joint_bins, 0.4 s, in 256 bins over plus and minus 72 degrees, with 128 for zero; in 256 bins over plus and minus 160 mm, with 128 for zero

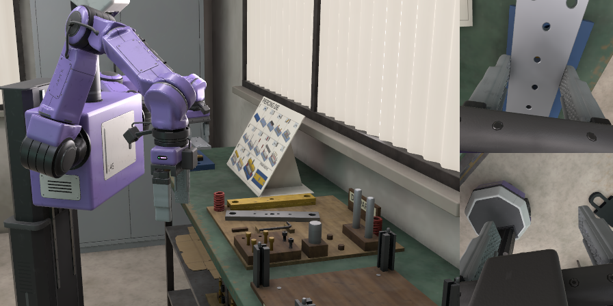R joints 165 -14 -33 111 44 -78 -18, 417 -383 1022, 0 0 -100, 0 -100 0, 94. L joints 76 138 95 96 71 98 -130, 119 711 885, 5 2 -100, -85 -53 -5, 58. Torso joints 657. Base. Camera 794 -1401 1404, -24 94 -25, 97 25 0

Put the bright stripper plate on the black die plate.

128 128 128 128 128 128 128 255 130 122 123 105 130 126 112 131 128 128 128 128
